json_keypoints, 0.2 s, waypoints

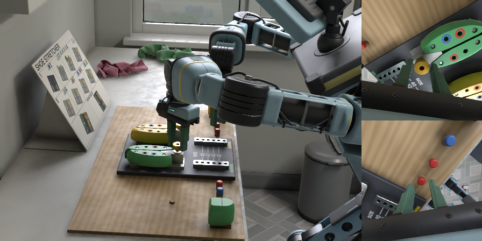R 419 -169 62, 0 0 -100, -71 -71 0, 30. L 536 77 92, 0 0 -100, 75 -67 0, 35. Base. Camera 485 1466 757, 3 -92 -39, -100 -5 3
{"right": {"points": [418.6, -168.8, 181.7, 436.5, -151.5, 61.7, 400.8, -187.1, 61.8]}, "left": {"points": [535.6, 77.6, 212.2, 556.3, 58.8, 92.2, 515.0, 95.8, 92.1]}, "base": [0.0, 0.0, 0.000]}

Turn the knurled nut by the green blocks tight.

{"right": {"points": [418.7, -169.8, 182.2, 436.5, -151.8, 62.2, 400.4, -187.0, 62.2]}, "left": {"points": [535.8, 77.0, 212.8, 545.5, 77.7, 92.7, 525.1, 75.9, 92.8]}, "base": [0.8, 0.0, 0.000]}
